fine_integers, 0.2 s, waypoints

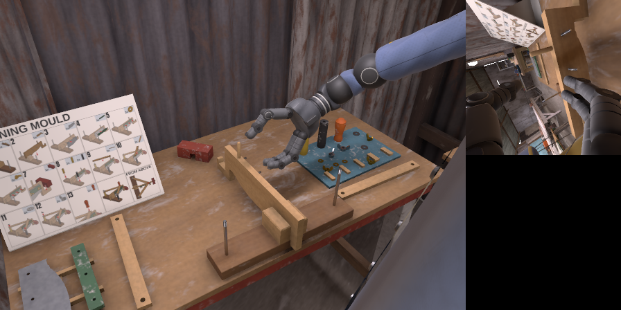R 716 -295 993, 11 91 -41, -38 -34 -86, 77, tips 0 -52 177, 15 48 178, -15 47 178. Base. Camera 58 247 1593, 67 -45 -59, -58 -82 -3
71559,-29475,99338,-19401,4598,1384,7686,0,-5188,17684,1517,4776,17840,-1517,4721,17800,0,0,0

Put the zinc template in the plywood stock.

71771,-20101,104382,-19843,9627,3806,6965,0,-4788,17584,1517,4563,17841,-1517,4528,17800,-5,-2,-1
